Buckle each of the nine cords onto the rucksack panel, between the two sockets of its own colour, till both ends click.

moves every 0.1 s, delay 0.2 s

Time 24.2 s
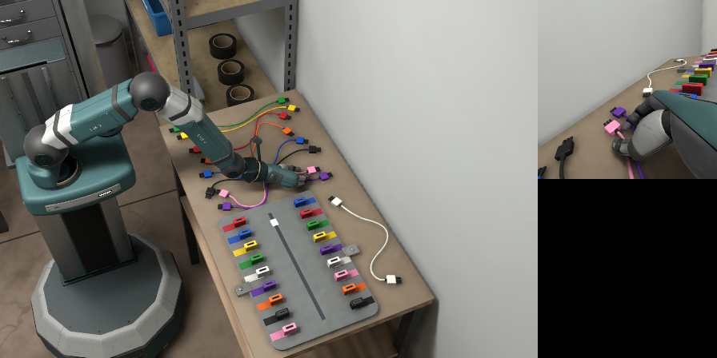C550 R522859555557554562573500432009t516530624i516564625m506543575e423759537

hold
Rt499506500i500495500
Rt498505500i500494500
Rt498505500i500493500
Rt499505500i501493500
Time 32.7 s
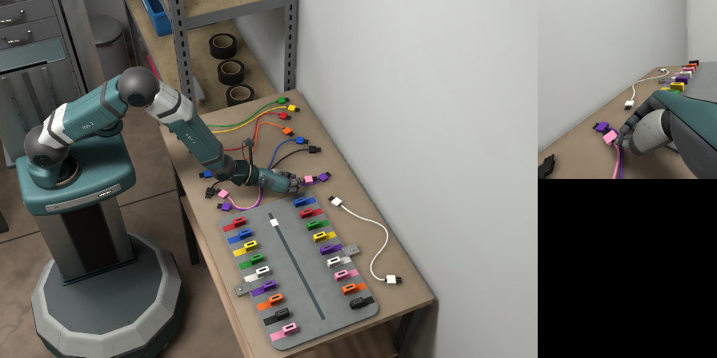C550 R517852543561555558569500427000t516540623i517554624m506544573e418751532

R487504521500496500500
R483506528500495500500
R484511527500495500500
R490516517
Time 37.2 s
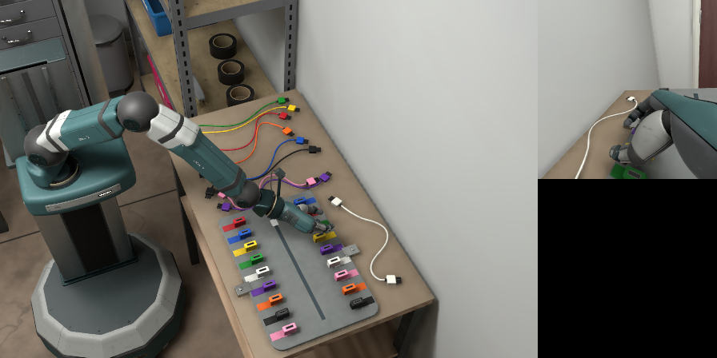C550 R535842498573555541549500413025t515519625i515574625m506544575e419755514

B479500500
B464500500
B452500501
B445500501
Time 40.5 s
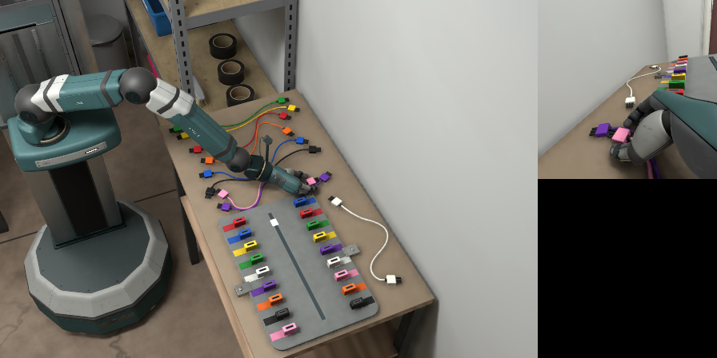C550 R528859546571555544553500415019t515523625i515571625m506544574e411772557

Rt500500499i500495500
Ri500494500
Ri500493499
Ri501492499
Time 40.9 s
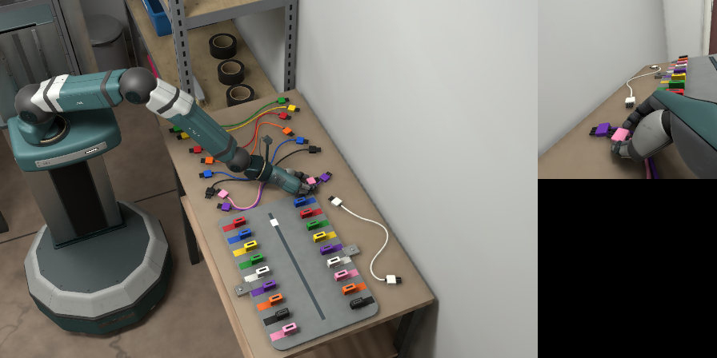C550 R528859546571555544553500415015t516526625i515568626m506544574e411772557

Rt499500500i501492499
hold
Rt500504499i500494498
Rt501516497i502484495m500500498
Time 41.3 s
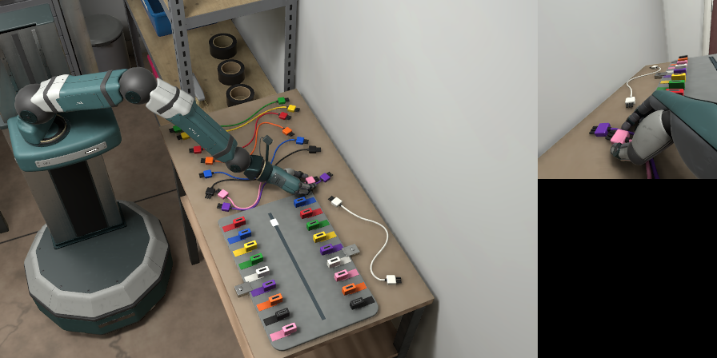C550 R528859546571555544553500415016t515523624i515564626m506544574e411772557

Rt502528492i504474489m500500497
Rt504535488i507467484
Ri505468483m500500497
Rt504533487m500500497
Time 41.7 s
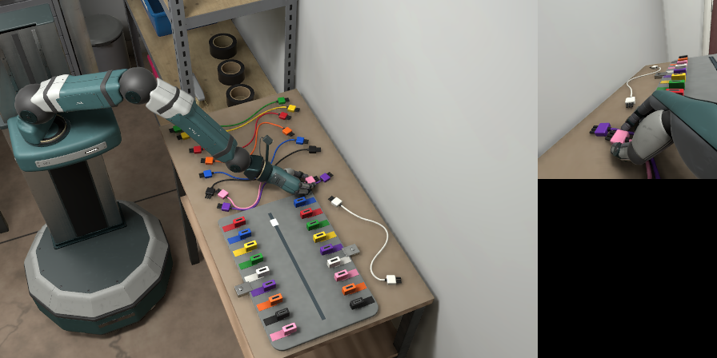C550 R528859546571555544553500415013t515525624i517560626m506544573e411772557

Rt504534487i505468483m500500497
Rt504535487i506467483m500500497
hold
Ri506466483m500500497
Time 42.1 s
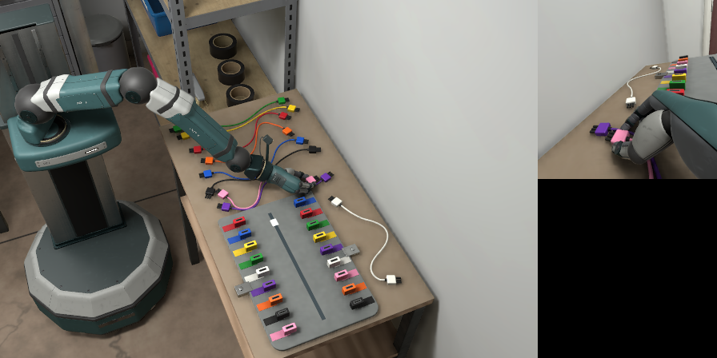C550 R528858546571555545553500415012t514526624i516560625m506544569e411772557

R499496500
R496486500m500500497
R493471500t505533488i506468484m500500497
R491458500499500501500t504526492i504475489
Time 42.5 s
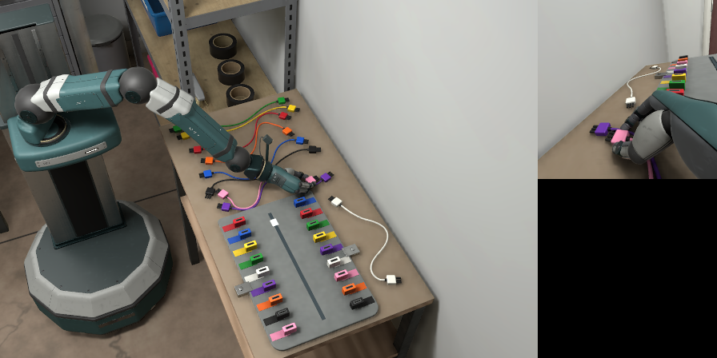C550 R528858546571555545553500415012t513526624i516560626m506544566e411772557

R488451500t504518496i503482494m500501498
R485448500499500501500t503520495i503480493
R482447500499500501500
R480448500499500502500t504524493i504476490
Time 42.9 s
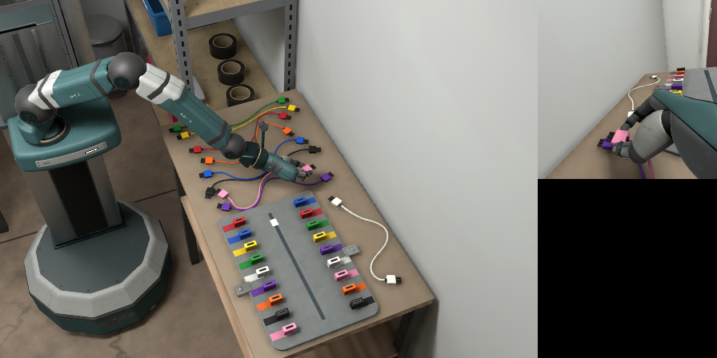C550 R524842546570556544553500415012t513525624i516560626m506545563e404758558

R478449500t504527492i505473489
R476450500499500502500t505530490i506470487
R475451500t505533488i507468484
R474451500499500502500t505536486i507465482
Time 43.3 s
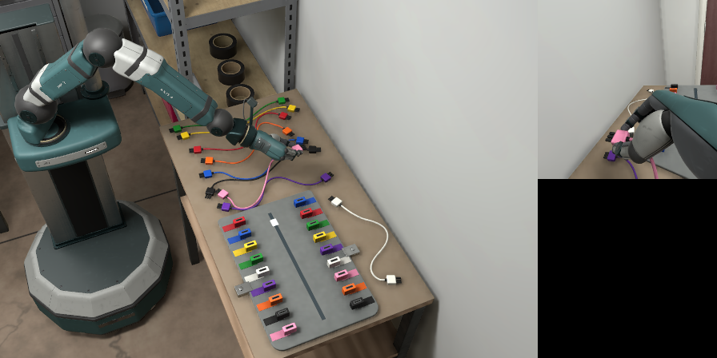C550 R515820546569558543553500415013t513525624i515560626m506545562e391741560

R473451500
R473451500499500502500
R474451500
R474452500499500502500
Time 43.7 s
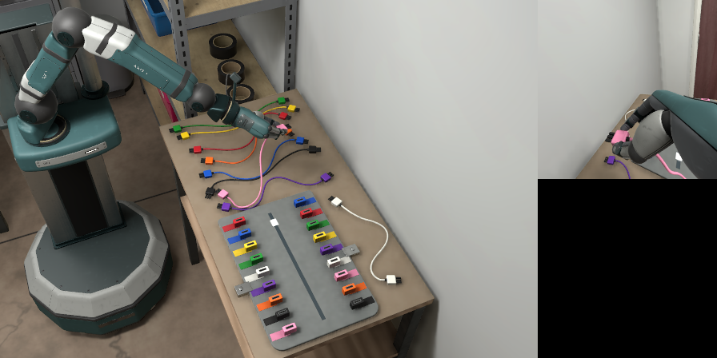C550 R504798545568560542553500415012t513526624i516560626m506545562e375728562

R474452500
R474451500499500502500
R474451501
R475450503499500502500t506533488i506468484
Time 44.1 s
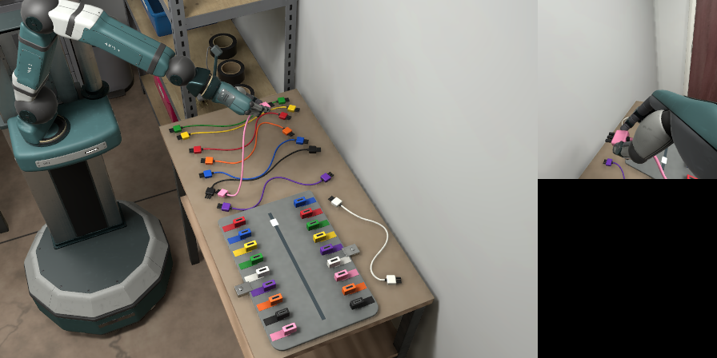C550 R492777545567562541552500415012t512526624i516560626m506545562e358720565

R488455510500498502500t507536486i507465482
R508466520500496501500t506533488i506468484
R524478528500494500500t506535487i506467483
R532485531500493500500t507536486i507466482
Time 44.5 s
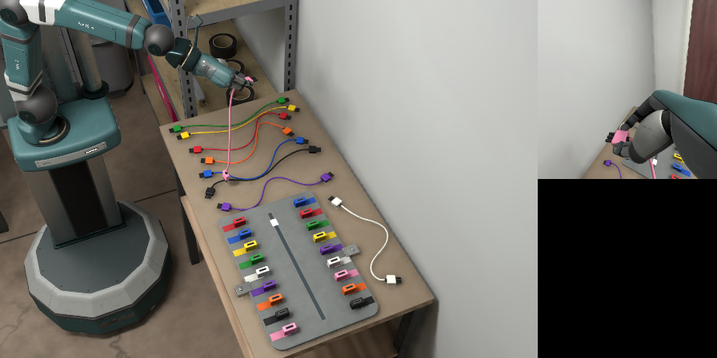C550 R483757547565564541553500415012t512526624i516560626m506545562e346717568

R531488528500494500500
R527489524500495500500
R521491520500496499500
R515493515500497499500
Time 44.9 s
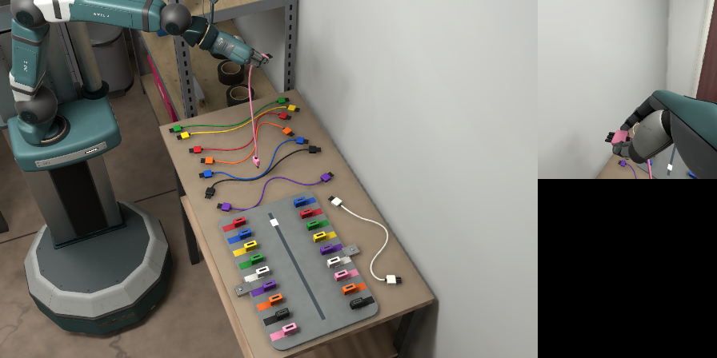C550 R494749559561565546560500420012t513526624i516560626m506545562e355719568

R510495510t505533487i506468484
Rt505526492i505475489
Rt504518495i503482493m500500499
hold
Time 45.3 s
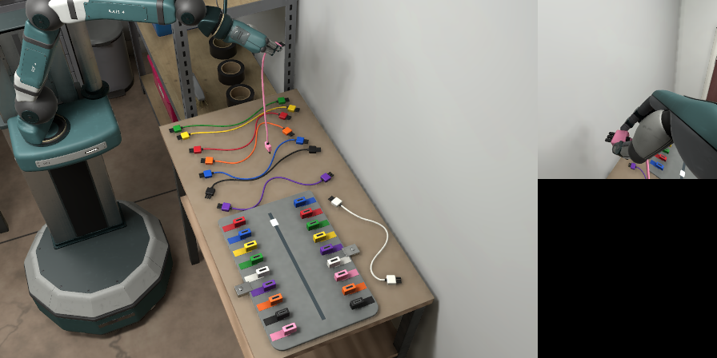C550 R501746565559564549564500423012t513526624i516560626m506545562e362721568

Rm500500501
Rm500500501
B504500500
B512500500
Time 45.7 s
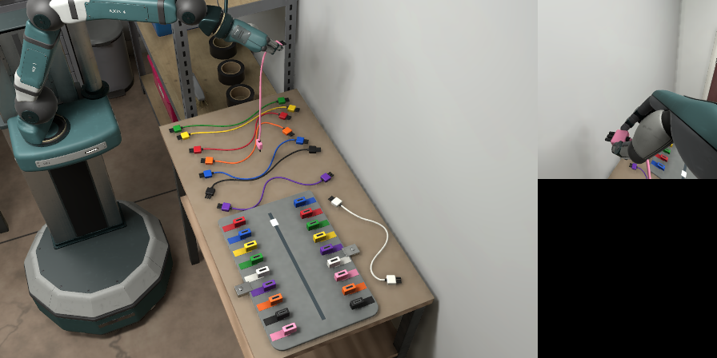C550 R502746566559564549564500423013t514525624i516560626m506545562e362721568

B522500500
B531500499
B540500499
B547500499
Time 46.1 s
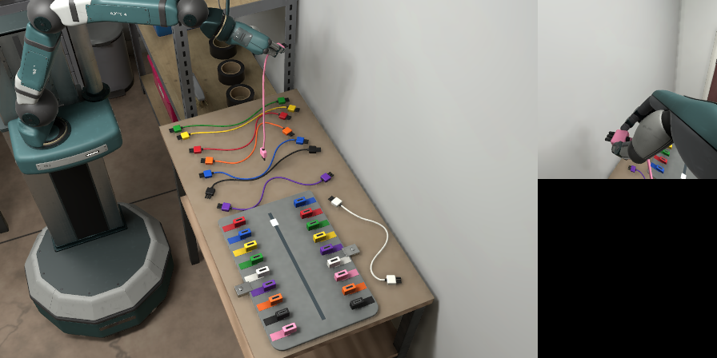C550 R503746561559564549564500423013t514525624i516560626m506545562e364721564

Rt502518495 B555500499
B560500498
B564500498
B567500498
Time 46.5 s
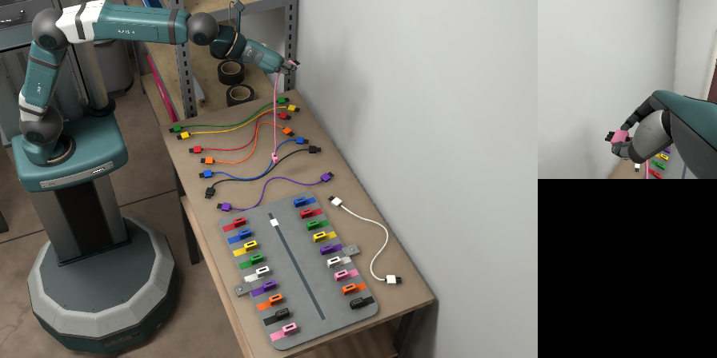C550 R511746542559564549563500423013t514525624i516560626m506545562e372721545

B568500499
B569500499
B567500499
B564500498
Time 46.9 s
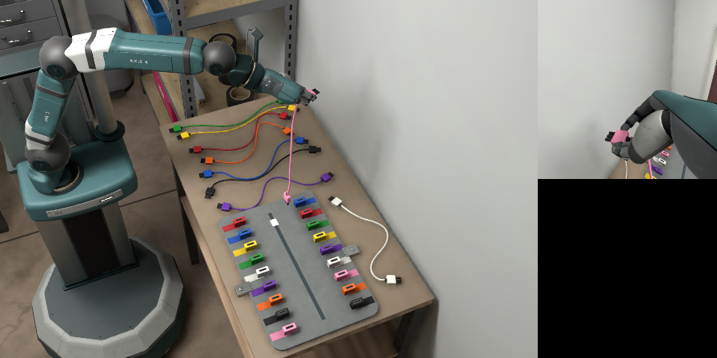C550 R522746515560564548563500422013t514525624i516560626m506545562e383721518

B559500498
B554500499
B548500499
B540500499
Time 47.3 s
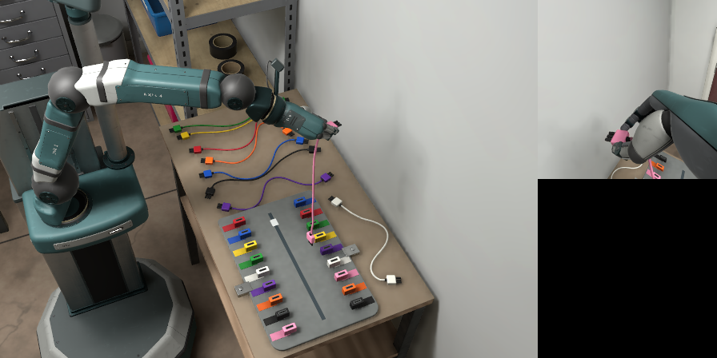C550 R532746488560564548563500422013t514525624i516560626m506545562e393721492

Rt501519495 B531500499
B521500500
B512500500
hold
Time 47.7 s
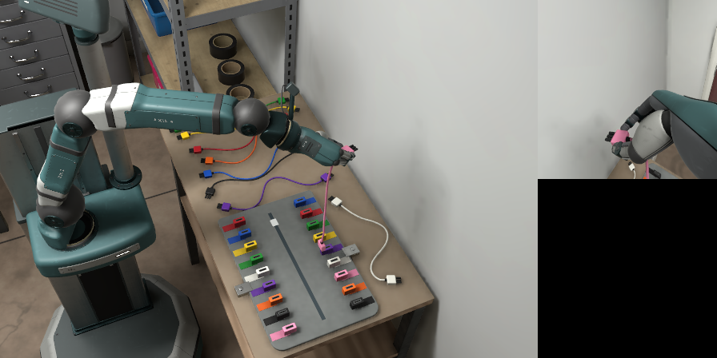C550 R539746471560564548563500422013t514525624i516560626m506545562e400721476

hold
hold
hold
hold
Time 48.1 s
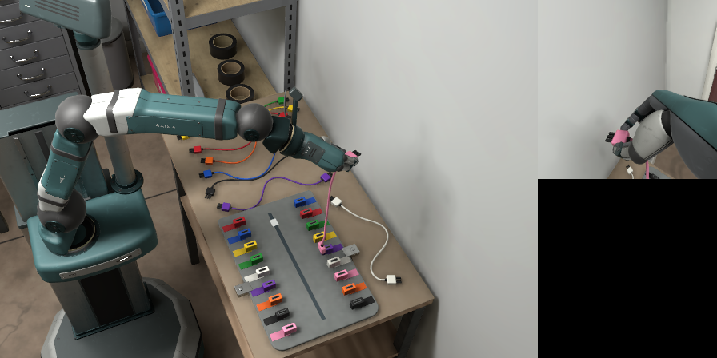C550 R540746468560564548563500422013t512525624i516560626m506545562e401721473

hold
hold
R499515504500499500500
R497531508t504518496i503481493
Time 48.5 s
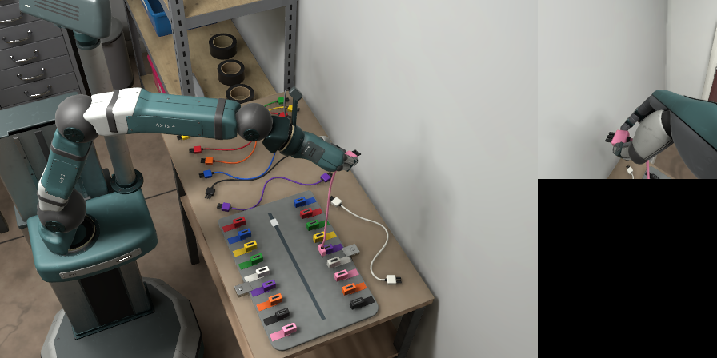C550 R540746468560564548563500422013t512525624i516560626m506545562e401721473

R497537511500498500500
R497536511500498500500
R497532509
R496527506500499500500t503519495
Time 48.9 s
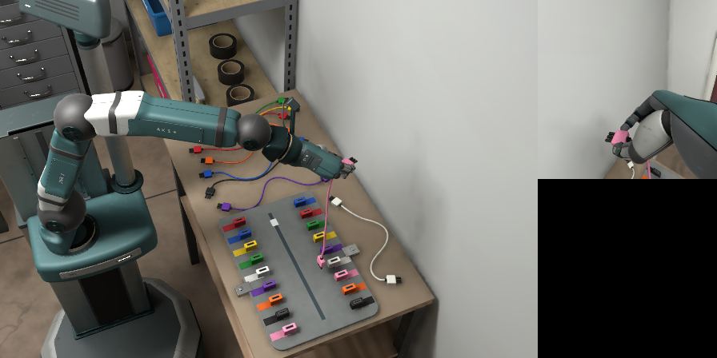C550 R539756471559564549564500423013t513525624i516560626m506545562e400721474

R489517501
R480509494499501501500
R469507488499502502500
R460509485498502502500
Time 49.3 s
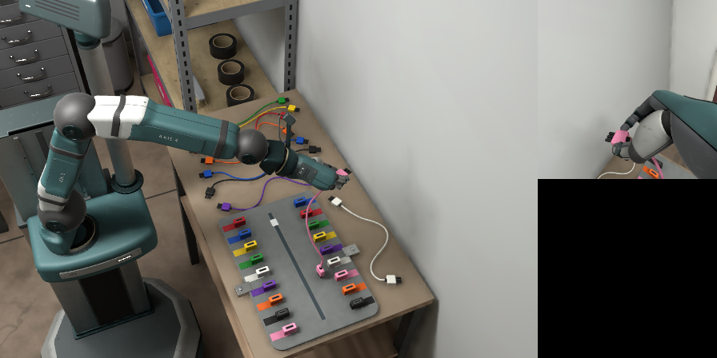C550 R537768474558564550565500424013t513525625i516560626m506545562e399720474

R455510483498503502500t503521495i503480493
R452511482498503503500t504524493i504476490
R452514481497503505500t504527492i505473489
R453517482495501506500t504530490i505470486
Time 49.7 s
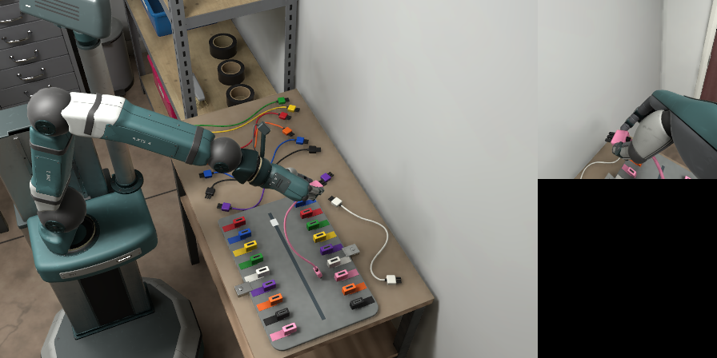C550 R521772468559566547563499422013t513525625i516560626m506545562e385717474

R456521483492499508500t505533488i507467484
R458524484491497510500t505536486i507465482
R464527486490495512500
R470527488489493513500
